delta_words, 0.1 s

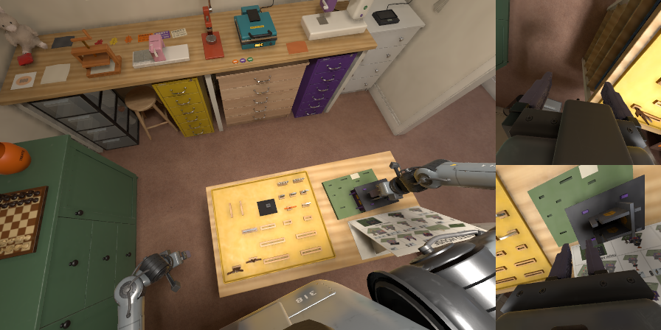R 589 826 182, 1 100 0, 100 -1 9, 28. L -308 893 -98, 0 100 0, 89 0 45, 93. Base. Head -23 69. Camera 1051, 0 93 36, 100 0 0

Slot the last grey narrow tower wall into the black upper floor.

R left 53 down 8 near 14 cw 7 L right 0 B500500500
